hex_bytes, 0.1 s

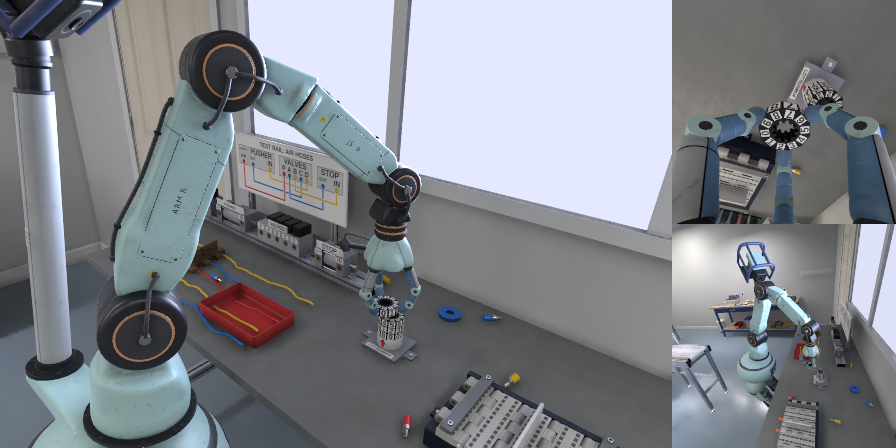R 108 502 759, 0 100 -1, 75 1 66, 48, tips 0 -31 146, 28 16 146, -29 17 146. Base. Camera 655, 1 40 92, 100 -2 0

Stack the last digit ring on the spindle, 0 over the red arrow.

87389580C8008039B0C45800800800800800800800800800800800800
